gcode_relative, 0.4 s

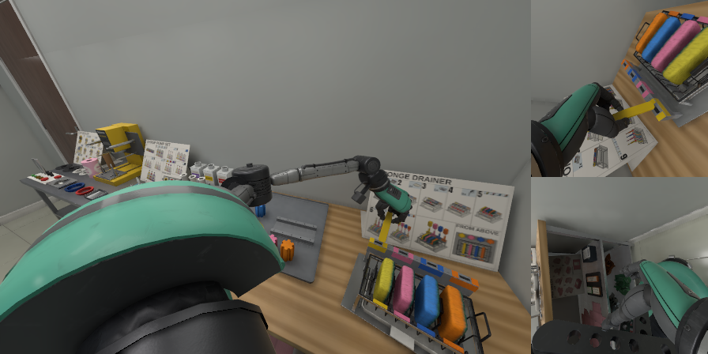R 74 -222 701, 55 83 -9, 57 -45 -69, 96, tips 15 -12 123, 21 106 124, 4 106 125, -13 107 122, -28 104 102. L 610 299 1002, 31 16 -94, -41 91 2, 4, tips 19 -34 124, 17 -61 125, 7 -45 63, -10 -43 56, -22 -42 51. Base. Head 63 28. Camera 61 81 1420, 38 79 -49, 89 -45 -4

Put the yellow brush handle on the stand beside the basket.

T2 G91 G1 X0.1 Y1.4 Z-11.0 A0.9 B-3.1 C-2.1 S0.0
